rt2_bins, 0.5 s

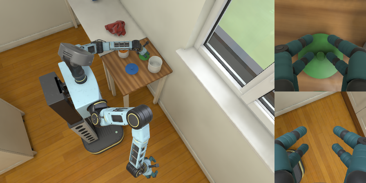R 224 -585 959, 49 -18 -85, -34 -94 1, 45, tips 19 -31 131, 19 30 131, -19 31 131, -19 -31 131. L 654 274 836, 53 8 -85, 15 -99 0, 23, tips 19 20 131, 19 -20 131, -19 -20 131, -19 20 131. Base. Camera 78 -566 2125, 23 37 -90, 89 -46 4

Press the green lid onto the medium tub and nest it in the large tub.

0 128 128 128 128 128 128 153 128 128 128 128 128 128 128 128 128 128 128 128 128 128 125 128 128 128 214 128 129 129 128 126 129 128 126 129 128 130 129 128 128 128
